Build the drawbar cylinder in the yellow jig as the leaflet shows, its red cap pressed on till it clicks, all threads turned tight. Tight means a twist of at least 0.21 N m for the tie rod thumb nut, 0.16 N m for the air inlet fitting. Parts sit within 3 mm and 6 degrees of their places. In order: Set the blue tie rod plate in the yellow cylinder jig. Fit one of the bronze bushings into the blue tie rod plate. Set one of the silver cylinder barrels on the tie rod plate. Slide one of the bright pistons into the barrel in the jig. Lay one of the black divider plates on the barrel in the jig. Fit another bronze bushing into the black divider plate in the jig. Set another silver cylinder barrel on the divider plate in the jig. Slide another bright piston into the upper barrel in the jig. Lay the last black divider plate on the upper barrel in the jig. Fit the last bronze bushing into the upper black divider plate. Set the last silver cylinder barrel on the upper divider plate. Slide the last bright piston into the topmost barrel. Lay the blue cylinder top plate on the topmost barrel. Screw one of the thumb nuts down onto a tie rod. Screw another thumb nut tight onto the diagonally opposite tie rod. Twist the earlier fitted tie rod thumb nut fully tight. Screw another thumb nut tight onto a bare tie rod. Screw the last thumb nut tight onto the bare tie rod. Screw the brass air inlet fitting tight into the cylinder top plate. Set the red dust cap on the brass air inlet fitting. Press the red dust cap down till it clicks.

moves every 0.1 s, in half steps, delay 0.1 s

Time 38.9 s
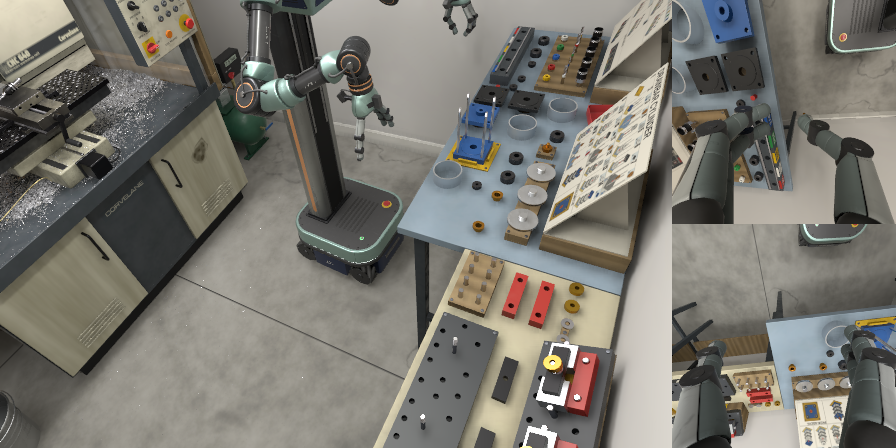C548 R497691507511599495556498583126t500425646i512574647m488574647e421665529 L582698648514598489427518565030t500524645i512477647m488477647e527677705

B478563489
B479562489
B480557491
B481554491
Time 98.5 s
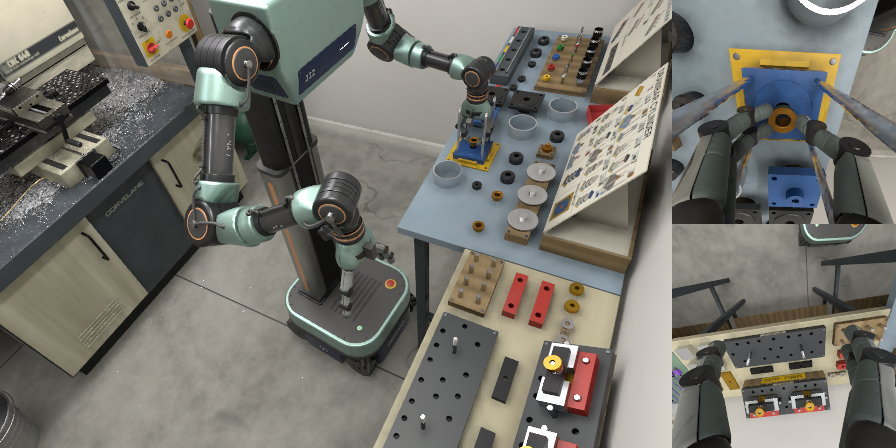C548 R485691381511599495558498581126t500425646i512574647m488574647e410665409 L574742542502600502413501550023t500521645i512480646m488481647e512676592

L500512500m500507497
L498512501
hold
Lt500494498i500506498m500504498
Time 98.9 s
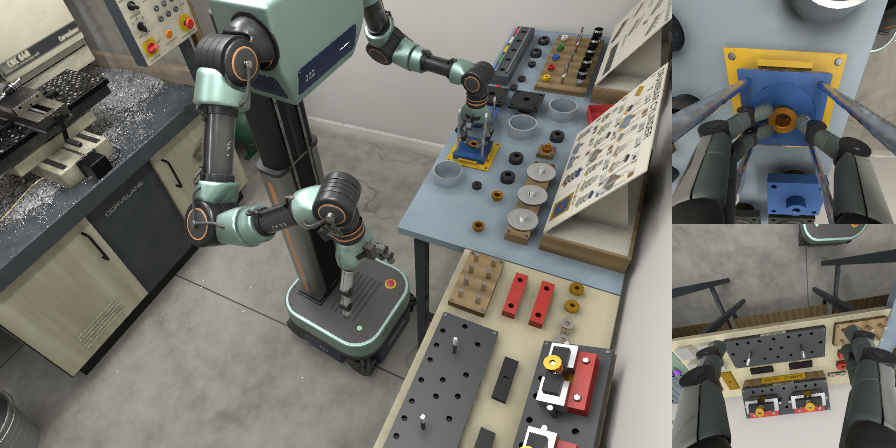C548 R485691381511599495558498581126t500425646i512574647m488574647e410665409 L574745542502600502413501550023t500521645i512480646m488482646e511677591

Lm500504499
hold
L498500501t500495499i500505499m500503499
Lt500498500i500502500m500501500
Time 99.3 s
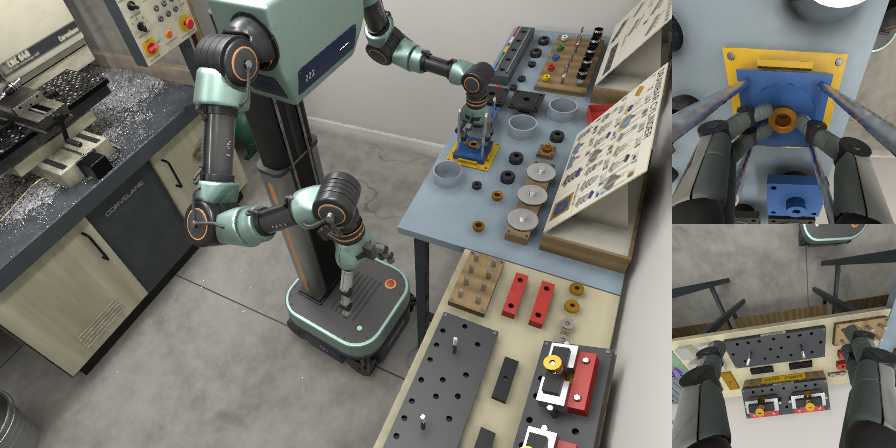C548 R485691381511599495558498581126t500425646i512574647m488574647e410665409 L574744542502600502413501550023t500521645i512480646m488481646e511677591

L498502501t500501500i500499500m500499500
Lt500502500i500498500m500498500
L499496503t500504500i500496500m500497500
L499482503t500505500i500495500m500496500
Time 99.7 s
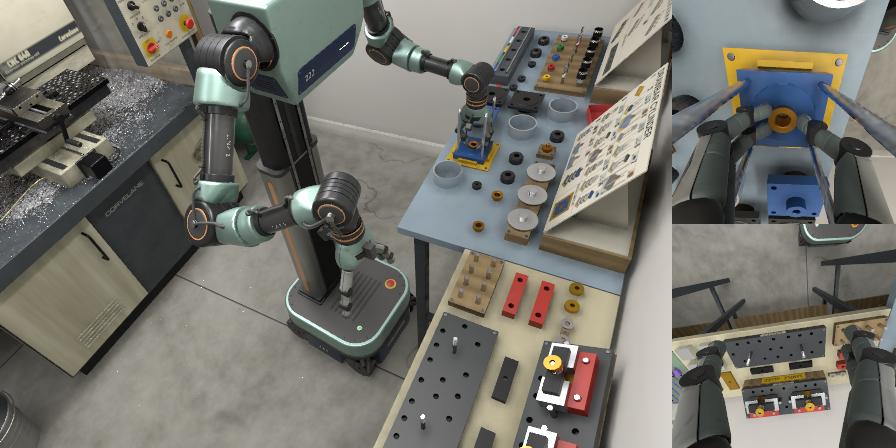C548 R485692381511599495558498581126t500425646i512574647m488574647e410665409 L574744542502600502413501550028t500523645i512478646m488479646e511677591

L498462501t500512500i500488500m500487500
L498432501t500519500i500481500m500480500
L499410503t500524500i500476500m500475500
L498396501t500523500i500476500m500476500
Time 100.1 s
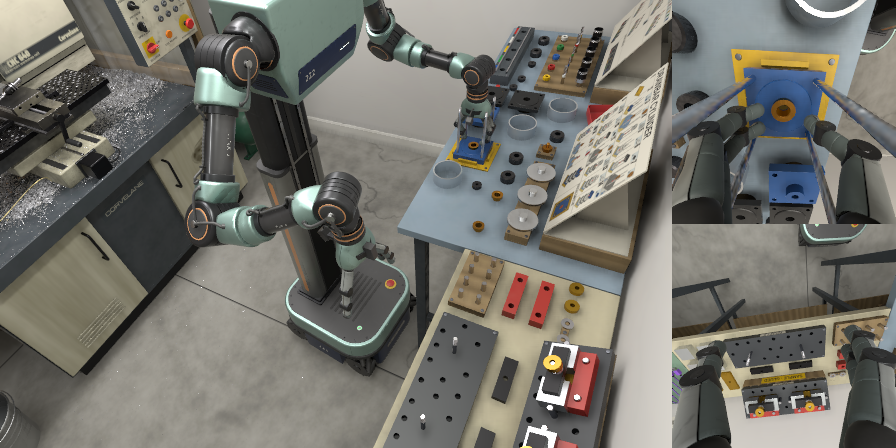C548 R485691381511599495558498581126t500425646i512574647m488574647e410665409 L574734542502600502413501550058t500538645i512463647m488464647e516672597

L498390501m500483500
L499392503t500508500
L501394502
L505394504
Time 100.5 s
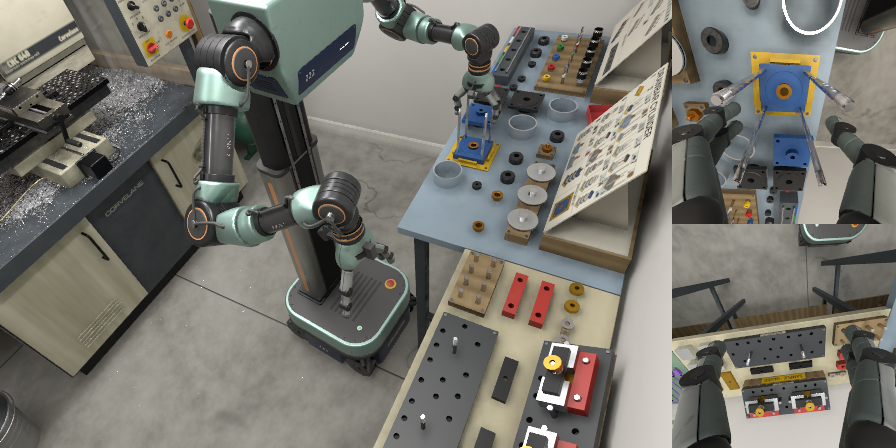C548 R485691381511599495558498581126t500425646i512574647m488574647e410665409 L574709542502600502413501550097t500557646i512444647m488443647e529660607

L514400508500500500500
L536424518
L560450527
L580482536
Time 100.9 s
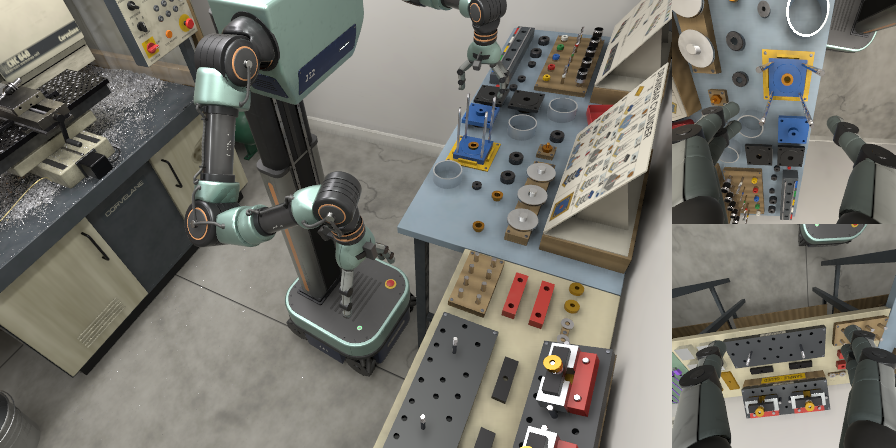C548 R485691381511599495558498581126t500425646i512574647m488574647e410665409 L582692545502600502413501550097t500558646i512443647m488443647e542639614

L589510540497500502500
L586540539
L575562536
L565578531500500500500
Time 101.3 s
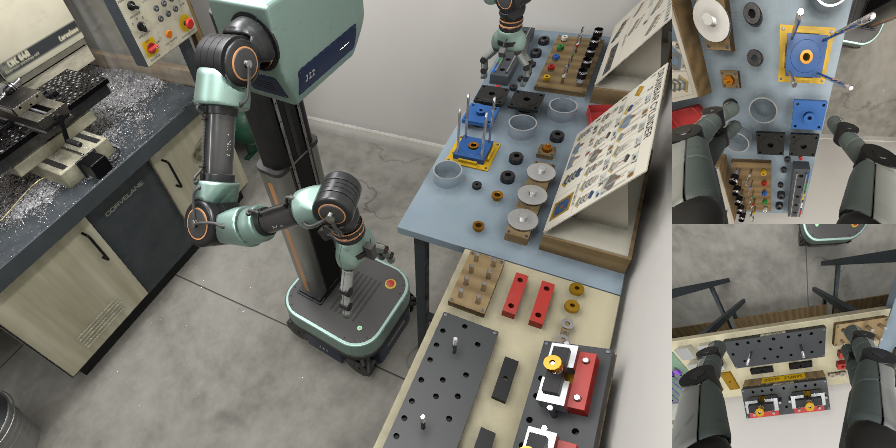C548 R485691381511599495558498581126t500425646i512574647m488574647e410665409 L600699553501600500413500550097t500558646i512443647m488443647e543645610

L558586526
L554590524
L552590525
L541592522500502500500
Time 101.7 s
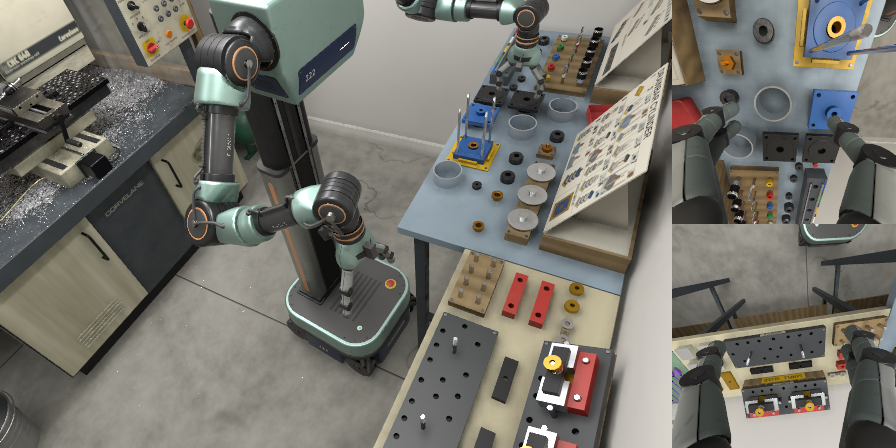C548 R485691381511599495558498581126t500425646i512574647m488574647e410665409 L613718559500600500413500550097t500558646i512443647m488443647e543658597

L531592516
L517574509
L504550502
L498524501
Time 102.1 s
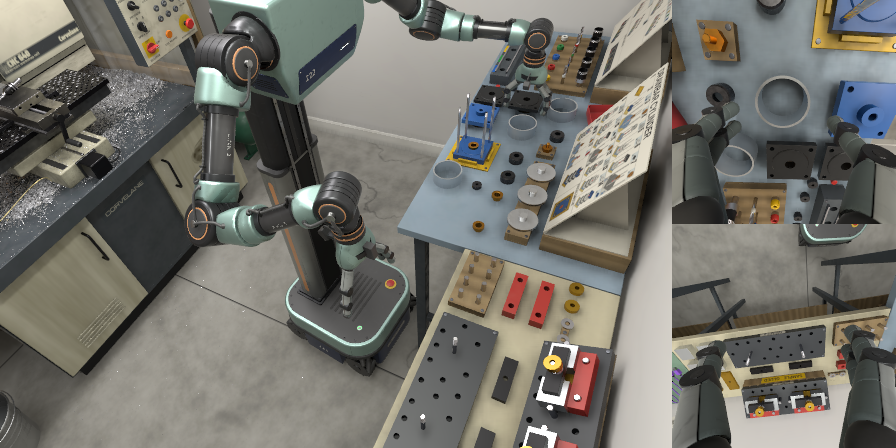C548 R485691381511599495558498581126t500425646i512574647m488574647e410665409 L617733561499600499414500550097t500558646i512443647m488443647e543663588

hold
hold
hold
hold
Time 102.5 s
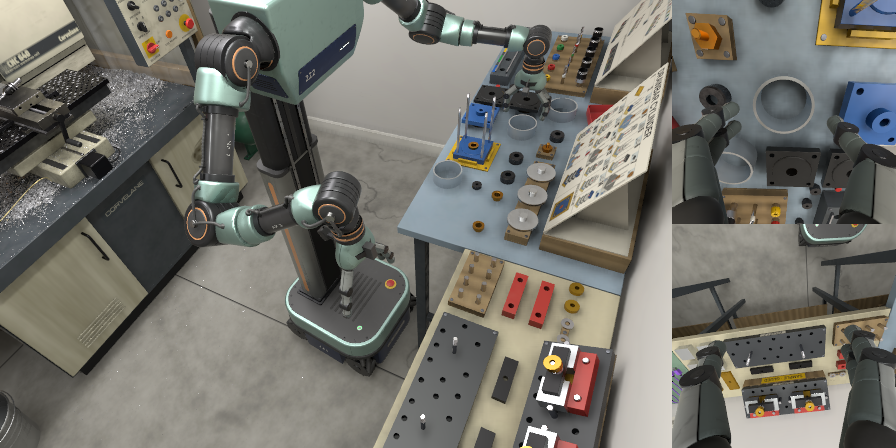C548 R485691381511599495558498581126t500425646i512574647m488574647e410665409 L617734561500600500414500550097t500558646i512443647m488443647e543664588

hold
hold
L498514501
L498530501
L497544499
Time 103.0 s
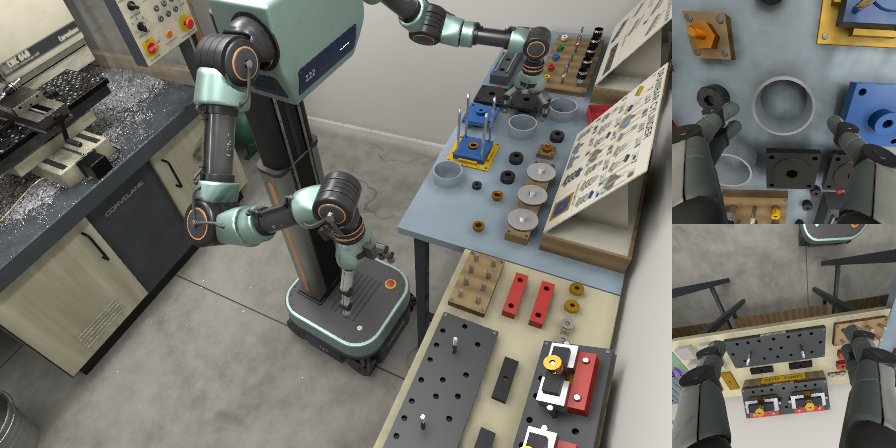C548 R485691381511599495558498581126t500425646i512574647m488574647e410665409 L617739561500600500414500550097t500558646i512443647m488443647e543665586

L498550501
L498542501
L498526501
hold
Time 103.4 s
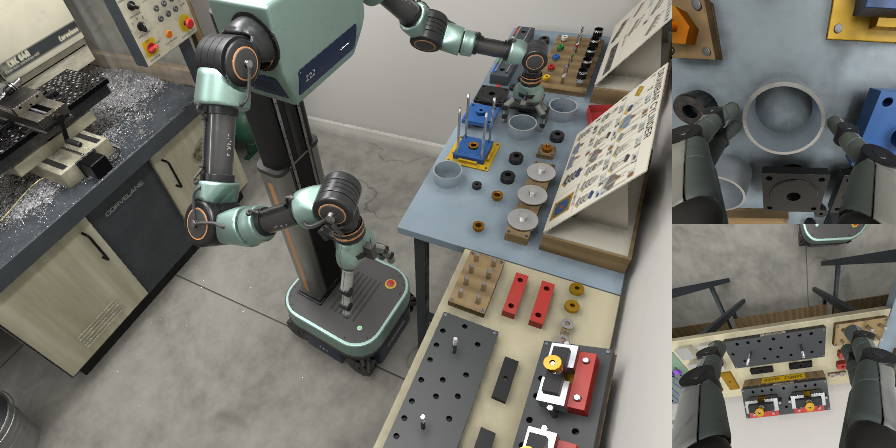C548 R485691381511599495558498581126t500425646i512574647m488574647e410665409 L617747561500600500414500550097t500558646i512443647m488443647e543667581

L497502499
hold
hold
Lt500494500i500504500m500503500
Lt500486500i500512500m500511500
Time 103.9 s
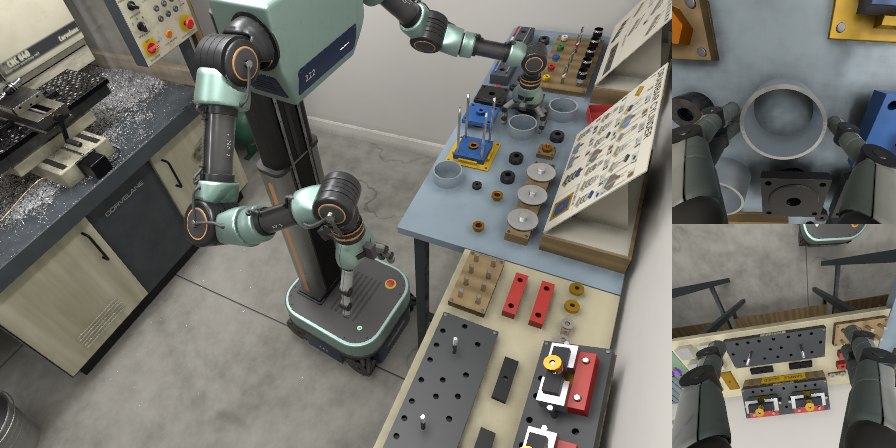C548 R485691381511599495558498581126t500425646i512574647m488574647e410665409 L617747561500600500414500550095t500557646i512444647m488444647e543667581

Li500512500m500511500
Lt500498500i500512500m500511500
Lt500503500i500502500m500501500
Lt500494500i500505500m500504500
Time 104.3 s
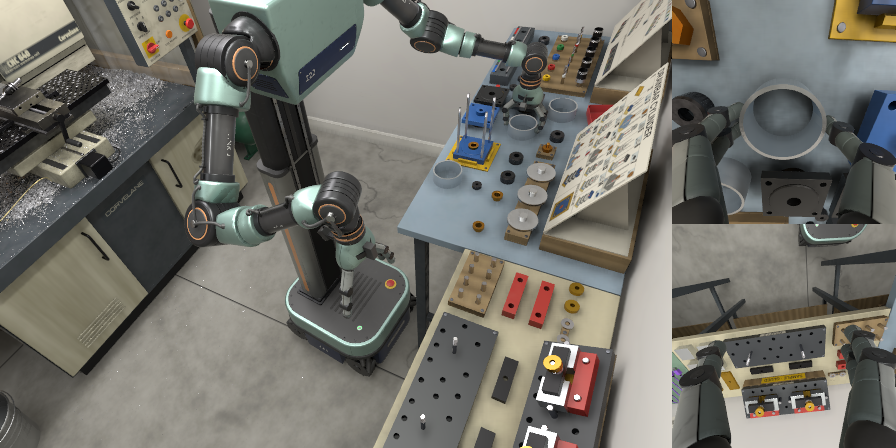C548 R485691381511599495558498581126t500425646i512574647m488574647e410665409 L617747561500600500414500550083t500553646i512453647m488452647e543667581

Lt500485500i500507500m500506500
Lt500484500i500509500m500508500
L498494501t500482499i500514499m500513499
L498480501
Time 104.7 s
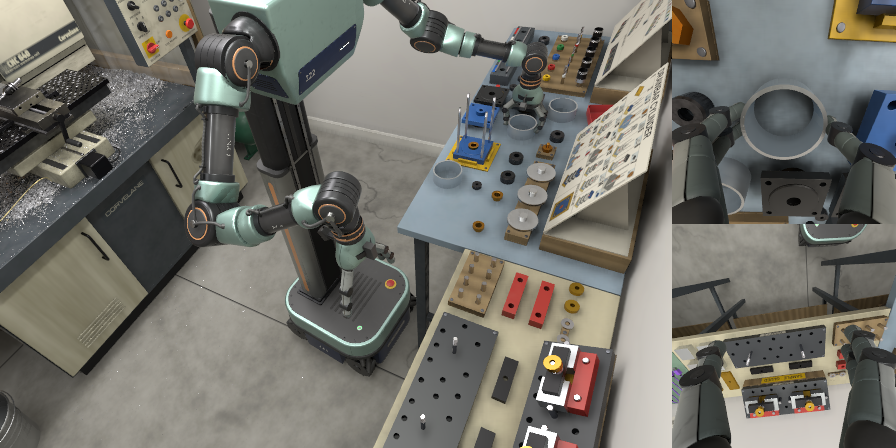C548 R485691381511599495558498581126t500425646i512574647m488574647e410665409 L617747561500600500414500550081t500550646i512452647m488452647e543667581

L497460502
L489434497
L480410493500498500500
L470398490
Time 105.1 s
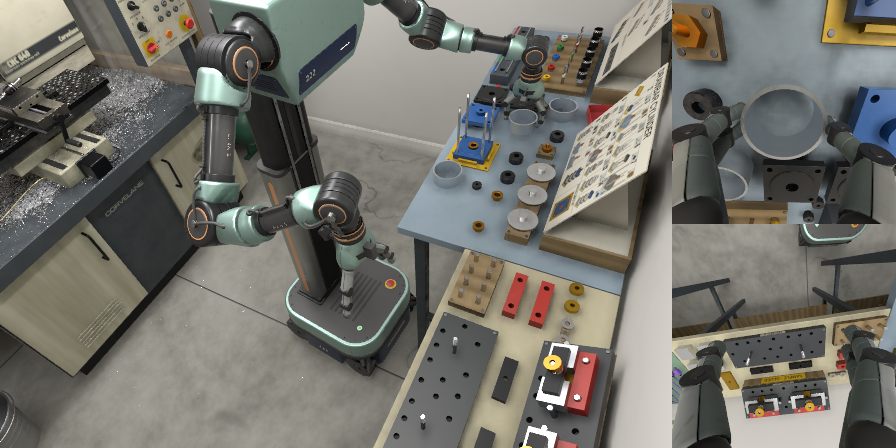C548 R485691381511599495558498581126t500425646i512574647m488574647e410665409 L616735560500600500413500550080t500550646i512453646m488452647e542664589

L467392487
L466394486
L466396486
L462396483
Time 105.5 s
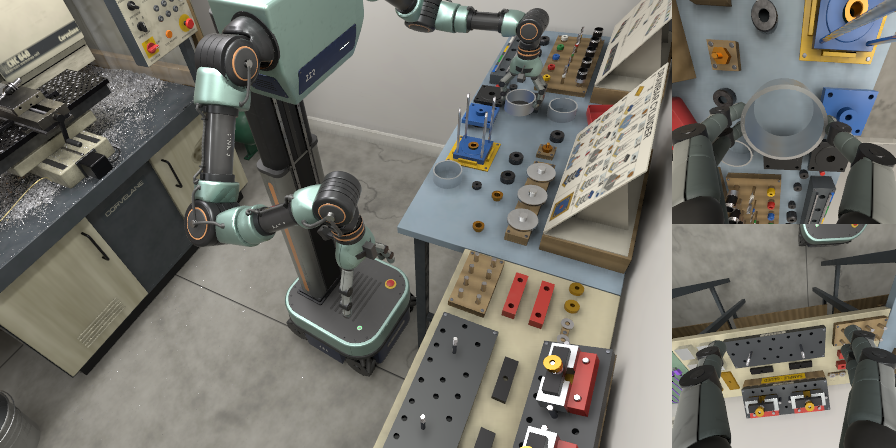C548 R485691381511599495558498581126t500425646i512574647m488574647e410665409 L610715558500600500413500550080t500550646i512453646m488452647e542655601

L455398480
L441414475
L423430469
L409456461
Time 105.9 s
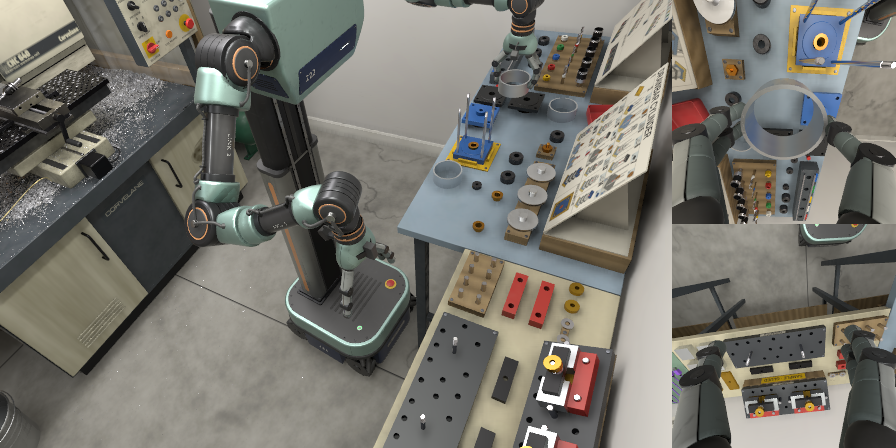C548 R485691381511599495558498581126t500425646i512574647m488574647e410665409 L597695552500600500413500550080t500550646i512453646m488452647e544641612

L403478458
L408492460
L418498465
L443506476
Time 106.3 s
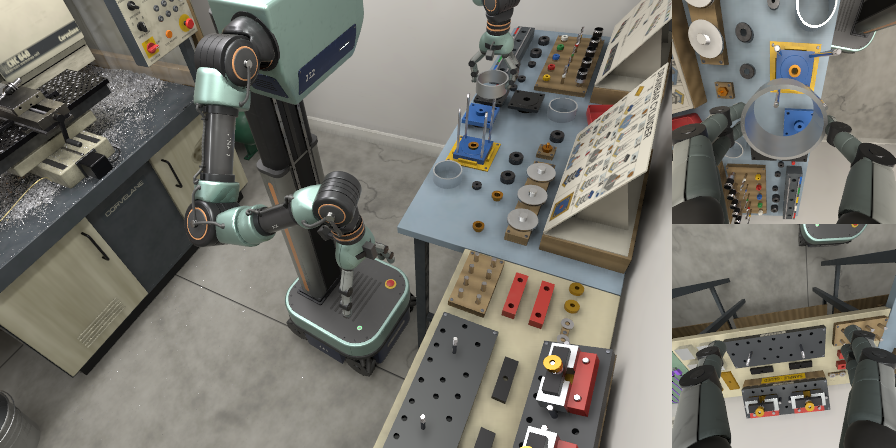C548 R485691381511599495558498581126t500425646i512574647m488574647e410665409 L578692543500600500413500550080t500550646i512453646m488452647e542641614

L469512488
L485510495
hold
hold
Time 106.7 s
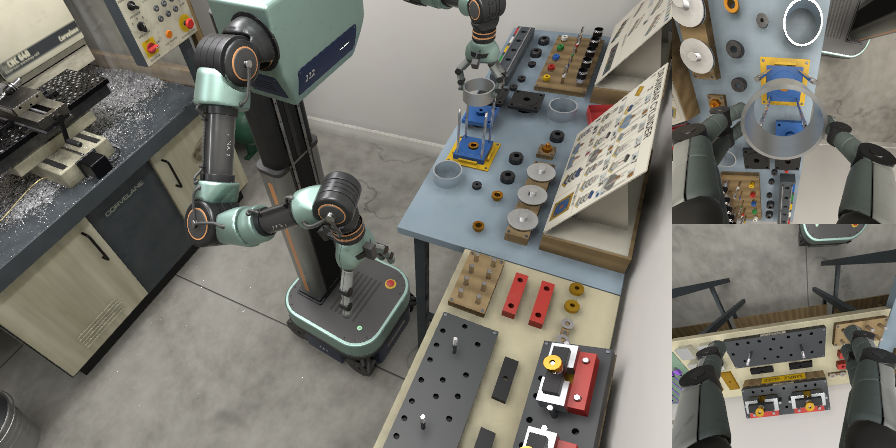C548 R485691381511599495558498581126t500425646i512574647m488574647e410665409 L574694541500600500413500550080t500550646i512453646m488452647e539646612

hold
L499516503
L498538504
L497566502
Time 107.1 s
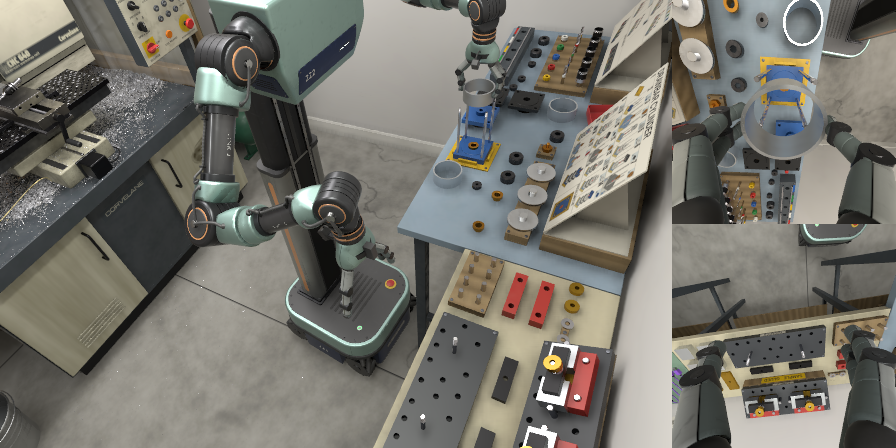C548 R485691381511599495558498581126t500425646i512574647m488574647e410665409 L574697541500600500413500550080t500550646i512453646m488452647e536650611

L498586501
L496602500
L497602499
L497602499
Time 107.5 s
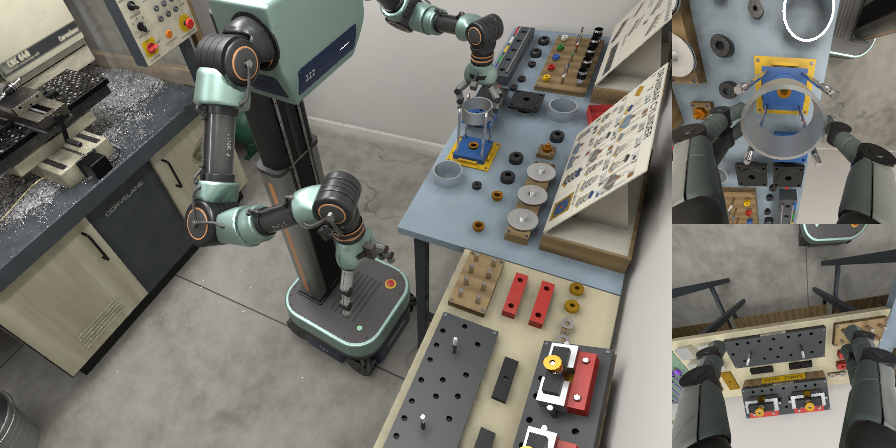C548 R485691381511599495558498581126t500425646i512574647m488574647e410665409 L574719541499600500413500550080t500550646i512453646m488452647e523666602

L498596501
L498572501
L498550501
L498522501
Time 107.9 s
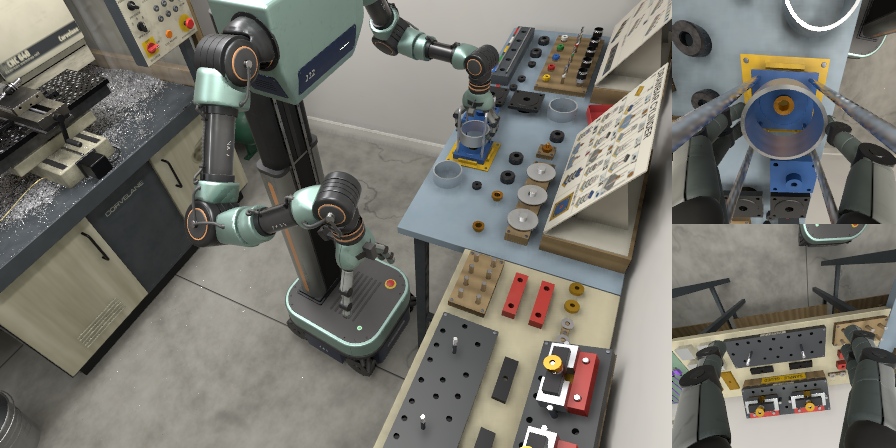C548 R485691381511599495558498581126t500425646i512574647m488574647e410665409 L574735541499600500413499550080t500550646i512453646m488452647e515674595

hold
L499498503
hold
L498498501
hold
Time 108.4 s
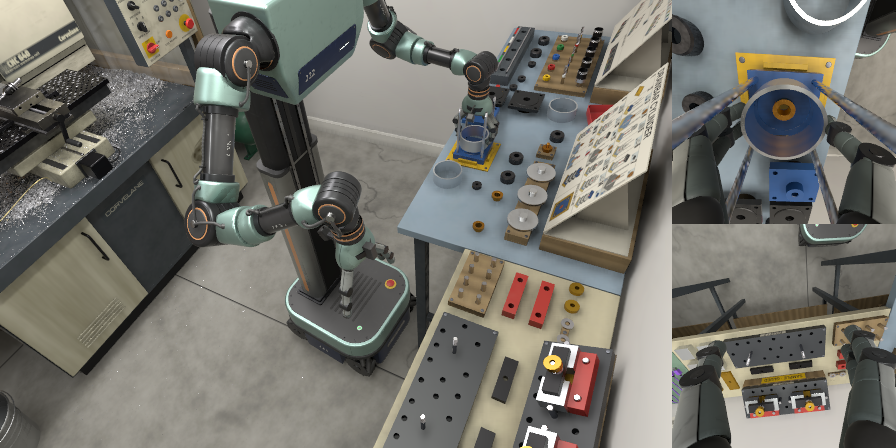C548 R485691381511599495558498581126t500425646i512574647m488574647e410665409 L574737541500600500413500550080t500550646i512453646m488452647e515674594

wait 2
L498508501
L500518500501500502500
L500518500
L500512500
